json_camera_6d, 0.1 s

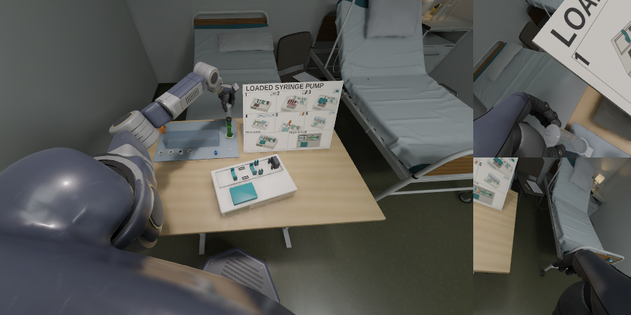R 557 164 294, 0 59 81, 44 -73 53, 96, tips 15 -12 123, 21 106 124, 4 106 125, -13 107 122, -28 104 102. L -42 -244 796, 0 59 81, -44 73 -53, 22, tips 16 -26 124, 25 -63 125, 8 -63 126, -9 -40 60, -21 -40 54. Base. Head 26 54. Camera 1494, 0 -58 -81
{"right": {"position": [0.557, 0.164, 0.294], "rotation": [-0.897, -0.358, 0.259, 0.442, -0.726, 0.526], "gripper": 0.096, "thumb": [0.015, -0.012, 0.123], "index": [0.021, 0.106, 0.124], "middle": [0.004, 0.106, 0.125], "ring": [-0.013, 0.107, 0.122], "little": [-0.028, 0.104, 0.102]}, "left": {"position": [-0.042, -0.244, 0.796], "rotation": [0.900, 0.352, -0.257, -0.436, 0.730, -0.526], "gripper": 0.022, "thumb": [0.016, -0.026, 0.124], "index": [0.025, -0.063, 0.125], "middle": [0.008, -0.063, 0.126], "ring": [-0.009, -0.040, 0.060], "little": [-0.021, -0.040, 0.054]}, "base": [0.000, 0.000, 0.000], "head": [0.458, 0.944]}

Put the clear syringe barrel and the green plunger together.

{"right": {"position": [0.557, 0.164, 0.294], "rotation": [-0.897, -0.359, 0.258, 0.442, -0.726, 0.526], "gripper": 0.096, "thumb": [0.015, -0.012, 0.123], "index": [0.021, 0.106, 0.124], "middle": [0.004, 0.106, 0.125], "ring": [-0.013, 0.107, 0.122], "little": [-0.028, 0.104, 0.102]}, "left": {"position": [-0.042, -0.259, 0.774], "rotation": [0.900, 0.351, -0.259, -0.436, 0.730, -0.526], "gripper": 0.007, "thumb": [0.019, -0.060, 0.110], "index": [0.021, -0.045, 0.118], "middle": [0.006, -0.045, 0.117], "ring": [-0.010, -0.040, 0.058], "little": [-0.021, -0.040, 0.053]}, "base": [0.000, 0.000, 0.000], "head": [0.458, 0.944]}
